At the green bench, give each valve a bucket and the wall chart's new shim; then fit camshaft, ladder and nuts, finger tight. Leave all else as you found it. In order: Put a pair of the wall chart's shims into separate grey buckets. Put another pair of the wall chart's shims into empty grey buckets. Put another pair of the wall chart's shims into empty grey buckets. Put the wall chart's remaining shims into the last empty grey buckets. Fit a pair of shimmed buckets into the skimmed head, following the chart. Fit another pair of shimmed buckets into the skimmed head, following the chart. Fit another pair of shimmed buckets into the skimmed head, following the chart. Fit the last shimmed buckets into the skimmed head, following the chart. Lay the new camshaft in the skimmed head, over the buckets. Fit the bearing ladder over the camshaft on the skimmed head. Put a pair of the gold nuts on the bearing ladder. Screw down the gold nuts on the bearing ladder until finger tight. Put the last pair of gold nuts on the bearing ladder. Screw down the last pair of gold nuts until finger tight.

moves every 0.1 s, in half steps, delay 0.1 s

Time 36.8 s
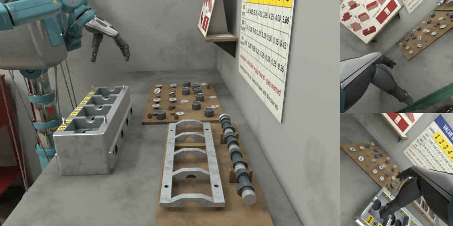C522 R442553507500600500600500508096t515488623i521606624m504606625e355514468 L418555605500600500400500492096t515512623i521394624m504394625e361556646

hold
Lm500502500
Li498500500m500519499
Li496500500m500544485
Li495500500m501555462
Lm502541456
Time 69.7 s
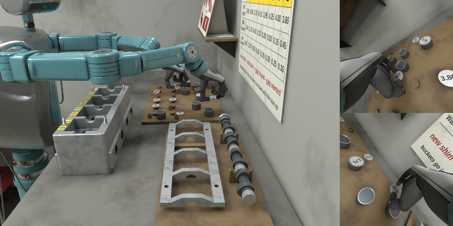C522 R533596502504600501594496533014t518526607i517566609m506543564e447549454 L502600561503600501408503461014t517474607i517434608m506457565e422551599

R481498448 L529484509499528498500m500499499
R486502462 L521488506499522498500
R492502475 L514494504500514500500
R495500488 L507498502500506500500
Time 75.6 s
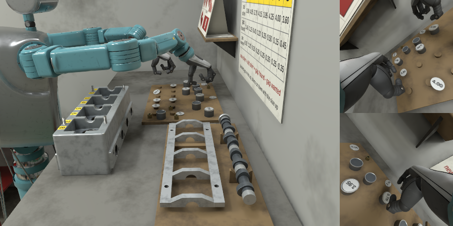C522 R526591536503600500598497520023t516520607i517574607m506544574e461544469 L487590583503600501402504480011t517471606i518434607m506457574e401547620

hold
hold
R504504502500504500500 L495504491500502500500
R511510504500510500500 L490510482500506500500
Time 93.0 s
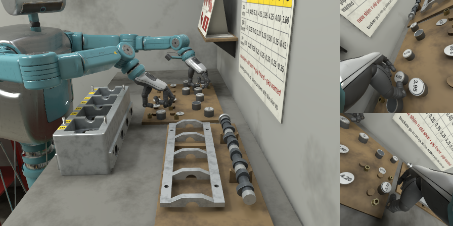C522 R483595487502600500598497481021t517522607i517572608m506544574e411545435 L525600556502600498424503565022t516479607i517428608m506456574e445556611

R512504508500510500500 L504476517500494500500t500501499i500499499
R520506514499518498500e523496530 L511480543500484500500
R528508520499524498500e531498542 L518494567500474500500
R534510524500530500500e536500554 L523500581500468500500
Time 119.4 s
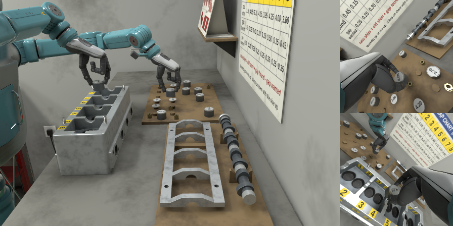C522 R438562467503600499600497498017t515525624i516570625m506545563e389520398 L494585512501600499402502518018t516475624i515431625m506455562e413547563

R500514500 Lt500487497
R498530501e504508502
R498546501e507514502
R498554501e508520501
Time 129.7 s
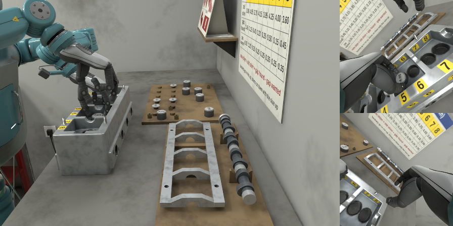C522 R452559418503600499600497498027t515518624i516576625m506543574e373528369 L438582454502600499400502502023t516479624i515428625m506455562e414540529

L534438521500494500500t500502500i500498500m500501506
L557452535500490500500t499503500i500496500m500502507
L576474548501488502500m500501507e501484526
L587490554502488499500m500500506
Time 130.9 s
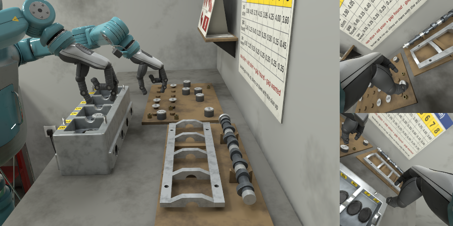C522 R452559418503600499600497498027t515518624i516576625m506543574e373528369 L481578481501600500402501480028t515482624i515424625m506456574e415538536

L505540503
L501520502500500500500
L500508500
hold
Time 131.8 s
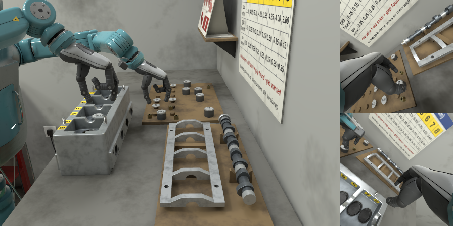C522 R452559419504600500600496498027t515518624i516576625m506543574e375528371 L484585483502600501402502478028t515482624i515424625m506456574e416543538

B524539516
B528546518
B531549520
B531549520
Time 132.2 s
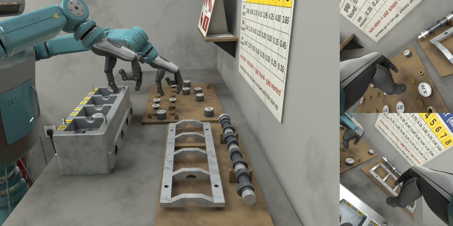C522 R467559441503600500600497503027t515518624i516576625m506543574e392528389 L496585506501600500404502474028t515482624i515424625m506456574e426543558

L500500500 B529546519
B524540516
B519531513
B512520508
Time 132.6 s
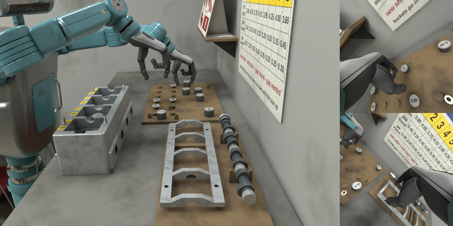C522 R486559470503600499600497509027t515518624i516576625m506543574e413528413 L510585537501600500405501468028t515482624i515424625m506456574e437542584

B505508503
hold
hold
hold
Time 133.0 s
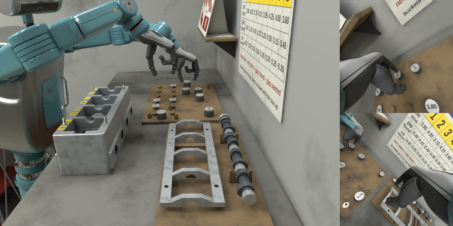C522 R490559477503600500599497510027t515518624i516576625m506543574e418528419 L513585544501600500406501467028t515482624i515424625m506456574e439542590

hold
hold
hold
R512512505 L504502505
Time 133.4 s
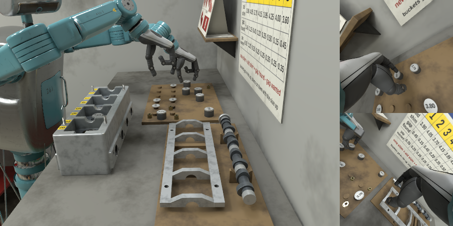C522 R489559477503600500599497510027t515518624i516576625m506543574e418528419 L513585544501600500406501467028t515482624i515424625m506456574e439542590

R530526511500498500500 L508506512
R550542518 L513510518
R565554523500498500500 L516512521
R576564527500496500500 L519514528
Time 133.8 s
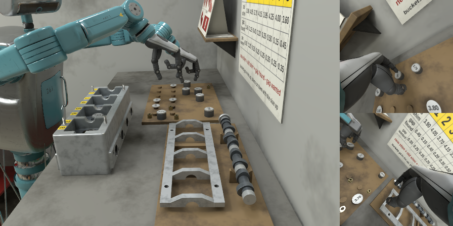C522 R495564479503600500599497511027t515518624i516576625m506543574e421530422 L514586546501600500406501467028t515482624i515424625m506456574e439543591

R580568528500496500500 L524518534
R580570528500496500500 L526518536
R580568528500496500500e537532574 L523518533
R576564527500496500500 L519514528
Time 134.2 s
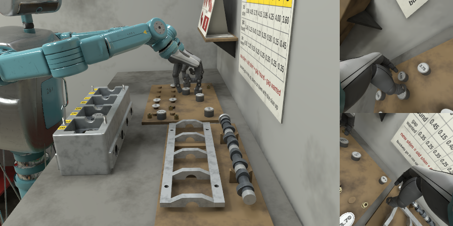C522 R512578485502600500599498514027t515518624i516576625m506543574e430538435 L519590553501600500406501467028t515482624i515424625m506456574e439546593

R569558525502496499500 L515512524
R554546519 L512508516
R536528514 L508504509
R518512506499500498500 L503502503
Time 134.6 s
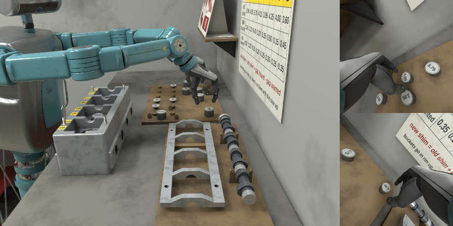C522 R526591490501600501599499516027t515518624i516576625m506543574e437545452 L522592558501600500406501467028t515482624i515424625m506456574e439547593

hold
hold
hold
hold
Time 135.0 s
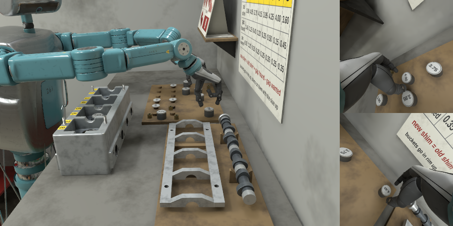C522 R528592491501600500599499516027t515518624i516576625m506543574e437546456 L523592558501600500406501467028t515482624i515424625m506456574e439547593

hold
hold
R502510509 L505510493
R502522517 L509520489
R500528516 L508526488
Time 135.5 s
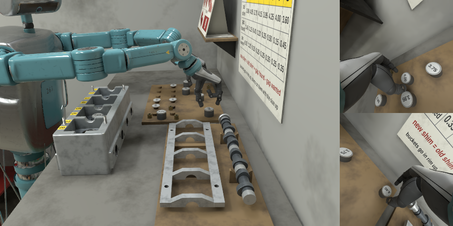C522 R528594492502600500599498516027t515518624i516576625m506543574e438547457 L523594557501600500406501467028t515482624i515424625m506456574e439548593

R501526510t500503500i500497500 L506524492t500497500i500503500
R500522506t500509500i500492500 L503522495t500492500i500508500
R500518503t500505500i500494500 L502520499t500495500i500506500
R502512499t500505499i500496499 Lt500496499i500504499m500500499
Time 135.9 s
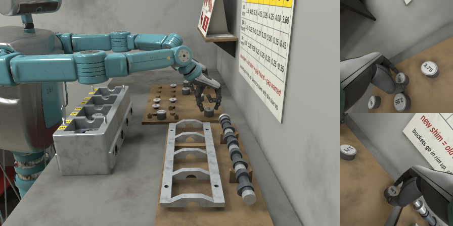C522 R528599494502600500599498516020t515522624i516571625m506543574e438549459 L524599556501600500406501467021t515478624i515429625m506456574e439550589

Rt500508498i500493498m500500497 L500504500t501492498i501507498m500500497
Rt501512497i501489497 Lt501488497i501511497
Rm500500497 Lt501489498m500500497
Rt501511498i502489498m500500497 Li501511498m500500497
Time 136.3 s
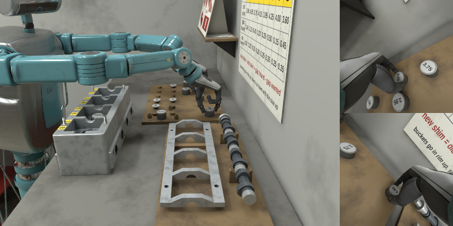C522 R529600494502600500599498516017t515525624i515570625m506543571e438550459 L524600556501600500406501467018t515476623i515431625m506456572e439551589

Rm500500497 Lt500489498m500500497
R498498501i501489498m500500497 L498498501m500500497
R493488504m500500497 L493492501m500500497
R488472508500498500500 L487480500
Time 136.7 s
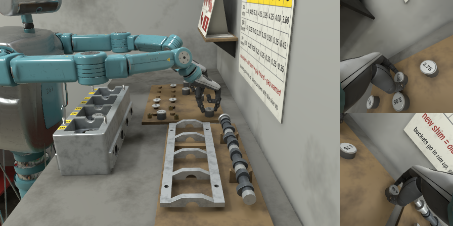C522 R528600494502600500599498516016t515525624i516570625m506543567e438550459 L524600556501600501406501467017t515475624i515431625m507456568e439551589

R479450513m500500497 L479464500t501489498m500500497
R472434516500496500500 L469454501e496470535
R469430519e493456477 L467452502
R470434518m500501499e493458482 L470454502m500499498
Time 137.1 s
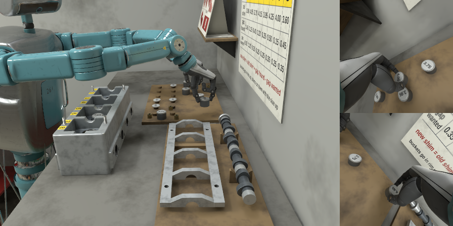C522 R524589497502600500598498518017t515525624i515570625m506543564e437545454 L519592556502600501406502467017t515475624i515431625m507456565e439548595

R478450514501498502500e494470490 L476464500
R485468507 L483476499
R493484504
hold
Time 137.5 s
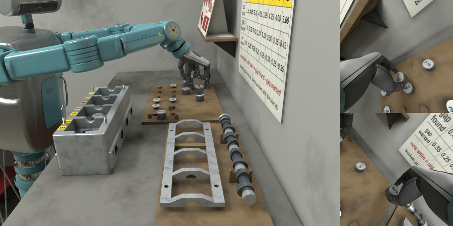C522 R519579499502600500598498519017t515525624i515570625m506544563e436538452 L515585556502600500406502467018t515475624i515431625m507455563e438543600

L500500500
hold
B499499499
B494499490
B485499473
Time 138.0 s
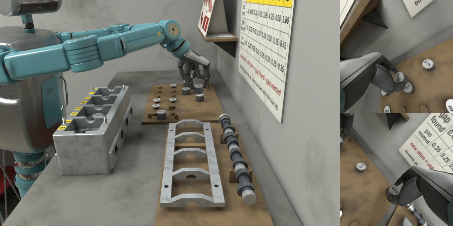C522 R519579499501600500598499519017t515525624i515570625m506544563e436538451 L514585556501600500406501467018t515475624i515431625m507455563e438543599

B476498456
B470497446
B468497443
B470497447
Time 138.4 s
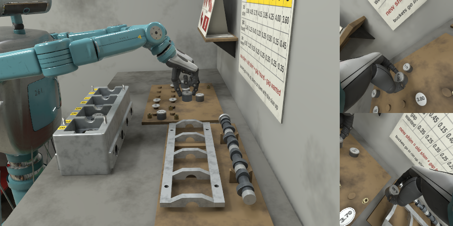C522 R505579477501600500600499507017t515525624i515570625m506544563e416538439 L507585534501600500402501478018t515475624i515431625m507455563e437543586

B476498458
B486499475
hold
hold
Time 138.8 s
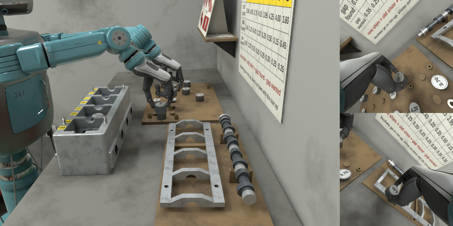C522 R486579455502600500600498494017t515525624i515570625m506544563e393538429 L495585511502600500400502491018t515475624i515431625m507455563e433543572

hold
hold
hold
hold
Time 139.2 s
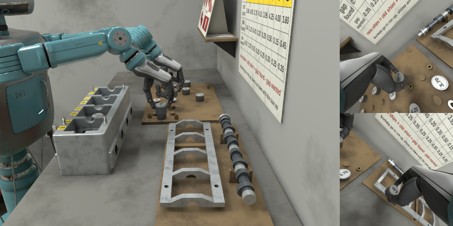C522 R487579455501600500600499494017t515525624i515570625m506544563e394538430 L496585511501600500400501491018t515475624i515431625m507455563e433543572

R500486500 L500482500
R494470500 L497460500
R478454496 L482438497
R457452490 L464428495500502500500
